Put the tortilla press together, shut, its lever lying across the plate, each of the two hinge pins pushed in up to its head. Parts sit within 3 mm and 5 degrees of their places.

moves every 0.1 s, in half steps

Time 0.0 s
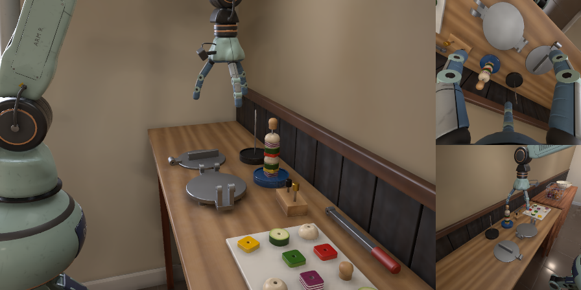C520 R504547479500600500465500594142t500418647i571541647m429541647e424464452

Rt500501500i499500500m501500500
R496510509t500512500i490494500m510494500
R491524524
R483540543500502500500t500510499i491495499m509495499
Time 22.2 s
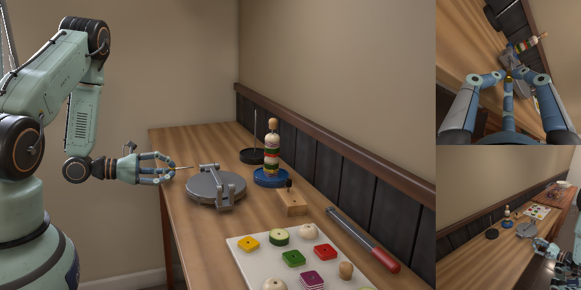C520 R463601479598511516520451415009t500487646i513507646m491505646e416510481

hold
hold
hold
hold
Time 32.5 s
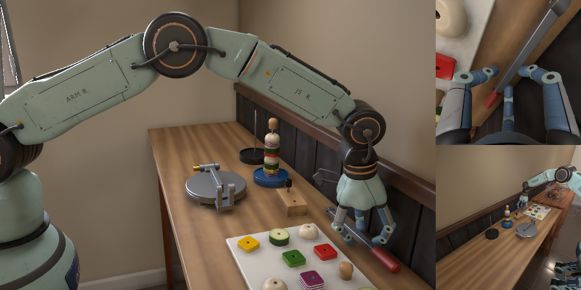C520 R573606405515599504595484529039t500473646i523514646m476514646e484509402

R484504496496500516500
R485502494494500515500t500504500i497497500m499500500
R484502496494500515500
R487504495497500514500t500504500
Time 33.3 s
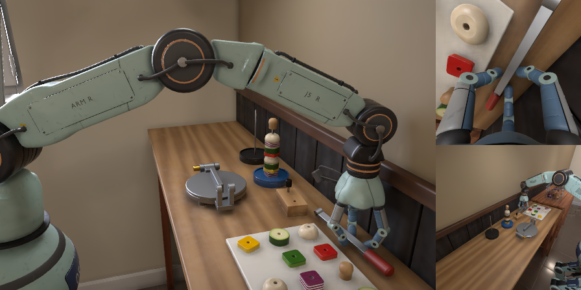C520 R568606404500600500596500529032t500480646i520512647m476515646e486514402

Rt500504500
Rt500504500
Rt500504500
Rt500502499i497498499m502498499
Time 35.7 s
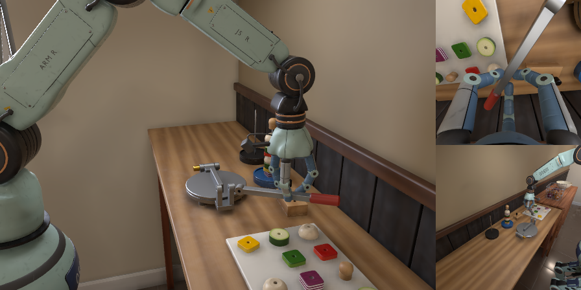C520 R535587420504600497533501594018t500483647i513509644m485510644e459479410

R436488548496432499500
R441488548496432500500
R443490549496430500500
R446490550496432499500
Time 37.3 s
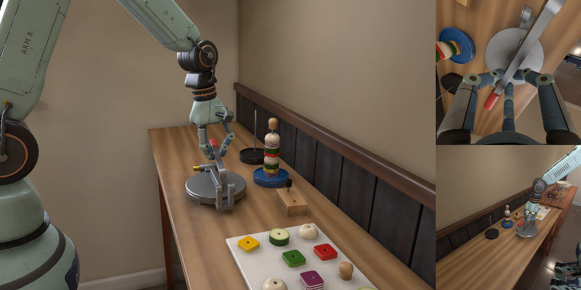C520 R495582463514599503402515487018t500484647i513509644m484510644e434465419

R495528509500488500500
hold
R498500499
hold
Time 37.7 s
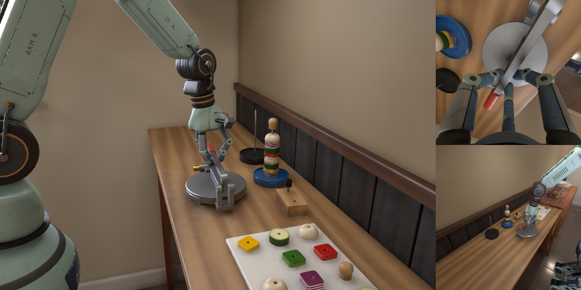C520 R494586464514599503403515482018t500484647i513509644m484510644e435466421

hold
R500500500499498504500
R497504501497496507500
R497506501500496506500
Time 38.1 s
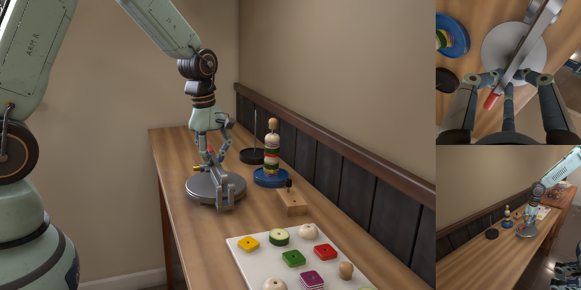C520 R494586464512599503403513481018t500484647i513509644m484510644e436467421

R500506500
R500504500
R502504501
R502506501498500499500
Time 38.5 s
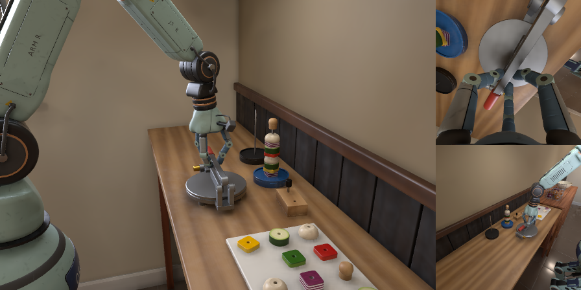C520 R494588464510599503403511480018t500484647i513509644m484510644e437468422

R502506501
R500506500500500500500
R500506500
R498508499
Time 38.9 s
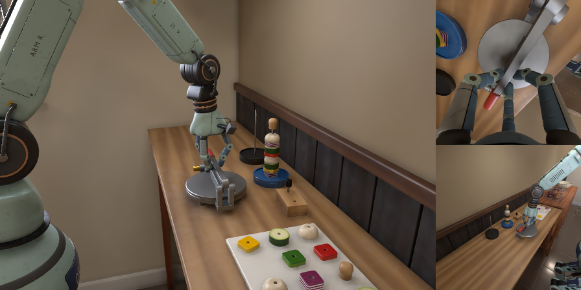C520 R494590465510599503403511480018t500484647i513509644m484510644e438468423

R498510499
R498510499
R498510499
R500508500
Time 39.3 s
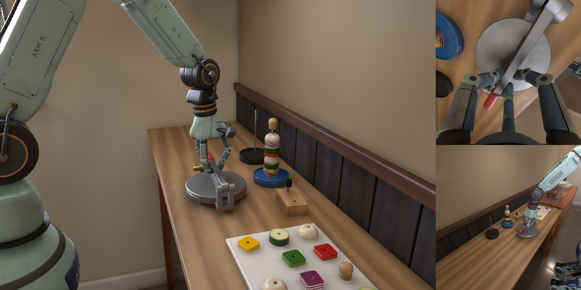C520 R494592465510599503403511480018t500484647i513509644m484510644e439469423

R500506500
R500504500
R500504500
R500504500
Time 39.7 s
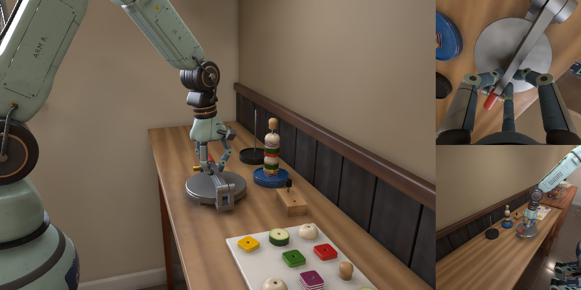C520 R494593465510599503403511480018t500484647i513509644m484510644e440470424

hold
hold
R500498500
hold
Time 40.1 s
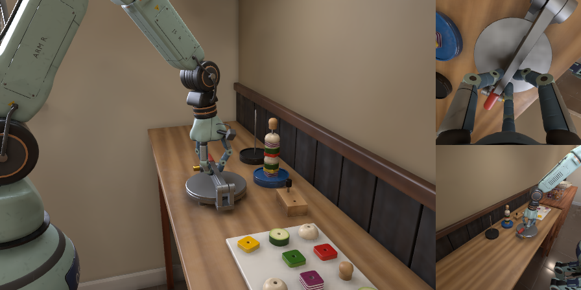C520 R494593465510599503403511480018t500484647i513509644m484510644e440470424

hold
hold
R500502500t500514493i499494498m501495499
Rt500505498i500497500m500497500
R500500500t500499500i501500500m499500500
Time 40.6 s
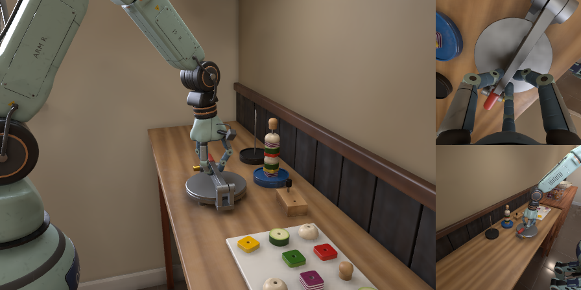C520 R494593465510599503403511480019t500483647i513510644m484510644e440470424

Rt500497500i503501500m497501500
Rt500496499i505502500m495502500
Rt500497499
Rt500496500
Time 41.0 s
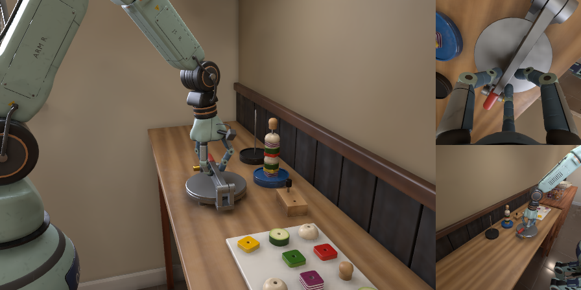C520 R494593465510599503403511480027t500479646i516511644m481512644e440470424

Rt500496500i503501501m499500501
R500498500i503501502m499500502
R498482499t500498500i504501502
R497462497500504500500m499500501
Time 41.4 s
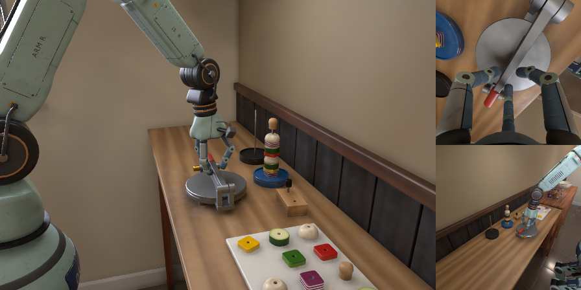C520 R494590464510599503403511480033t500475646i520513646m479513646e439469423

R516450493502524501500
R539450487504548501500
R558466482504568501500
R567484477504582501500t500502500i499499500m501499500
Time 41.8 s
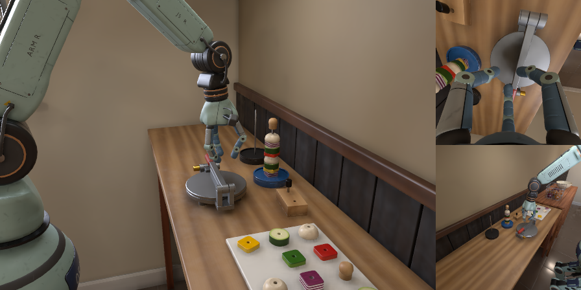C520 R503582461510599501403510521034t500475646i521513646m479512646e438468421

R564494473506586500500t500504499i496497499m505497499
R557496468506584500500t500502500i499499500m501499500
R556494466504586500500t500504499i495497498m506497498
R560494467505586498500t500500501i501500501m499501501
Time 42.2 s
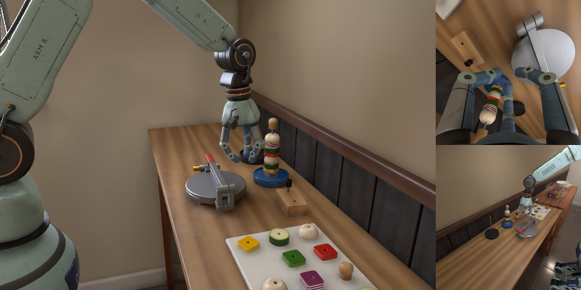C520 R515581455510600499430508571027t500478646i519511646m482510646e445471420

R578494470505586498500i501501501
R594498474507584498500
R597512482505574498500t500499500
R588526489503558497500
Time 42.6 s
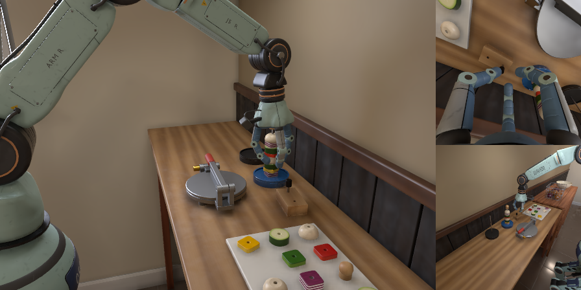C520 R536582449509599497489504599029t500477647i519511646m481511647e456479421

R556536494503536499500
R523540496503516499500
R505526498
hold
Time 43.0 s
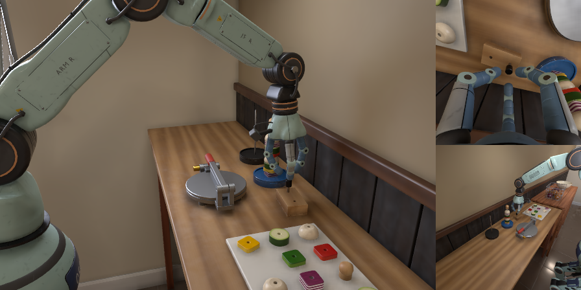C520 R541588448509600497501503600030t500477647i519512646m480511647e464486422

hold
hold
R502514501
R504530501t500505500i496497500m505497500
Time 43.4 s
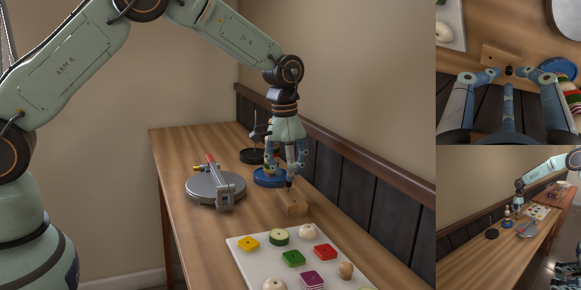C520 R542590449510599497501503600029t500477647i519511647m481511647e464486423

R505534504
R503528503t500505500i496497500m505497500
R502514501t500505500i496498500m505497500
Rt500505500i496498500m505497500
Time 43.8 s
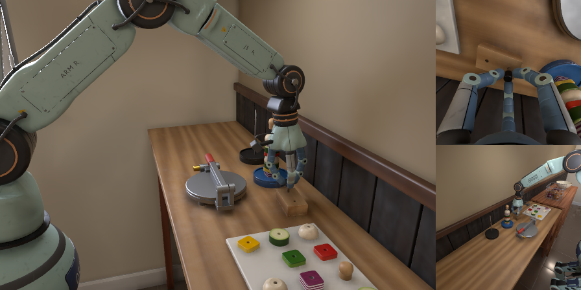C520 R542595449510599497501503600016t500484647i514508647m487508647e466489424

Rt500505500i495498500m505497500
Rt500501500i498499500
R500502500t500508496i490494494m511493493
R500500500t500516491i480488486m521488485
